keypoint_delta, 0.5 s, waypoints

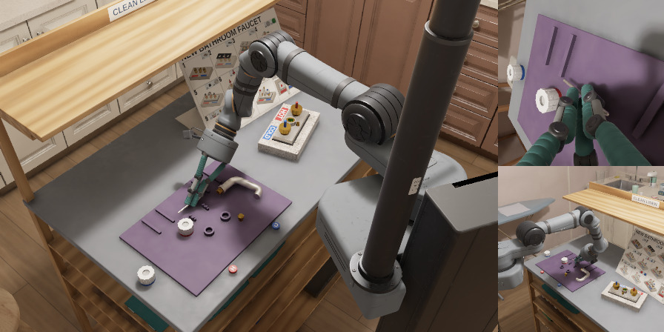R -156 1040 935, -45 70 -56, -47 35 81, 6. Base. Camera 1072, 0 70 72, 100 0 0

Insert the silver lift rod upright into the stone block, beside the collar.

R537409481520535533525526525 B500500500
